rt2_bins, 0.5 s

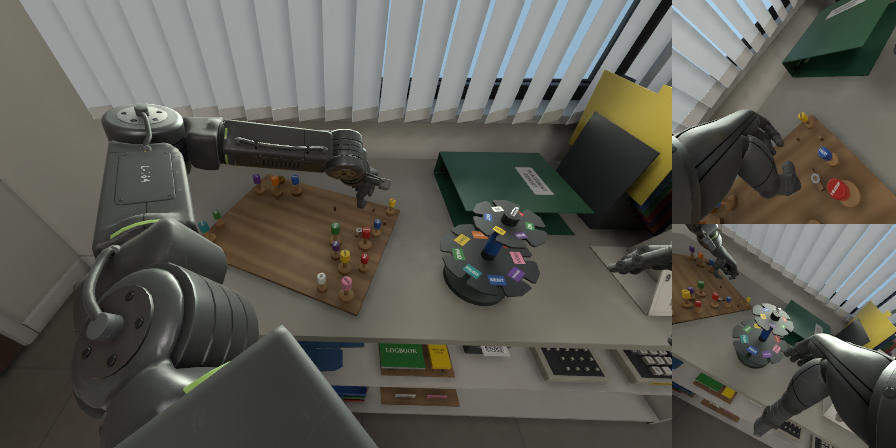R 508 -52 247, -13 12 -98, 71 70 0, 81, tips 13 -10 103, 18 89 104, 3 90 105, -11 90 102, -24 88 86. L 497 403 121, 3 -2 -100, -92 -40 -2, 13, tips 14 -21 90, 14 -57 91, 6 -37 62, -8 -34 56, -18 -32 50. Base. Head 49 45. Camera 106 63 553, 46 54 -71, 76 -65 0

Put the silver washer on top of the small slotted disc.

0 128 128 128 128 128 128 0 128 128 128 128 128 128 128 128 128 128 128 128 128 128 128 126 132 85 130 129 126 213 128 128 129 128 128 128 128 128 128 128 128 128 128 128 128 128 128 128 128 128
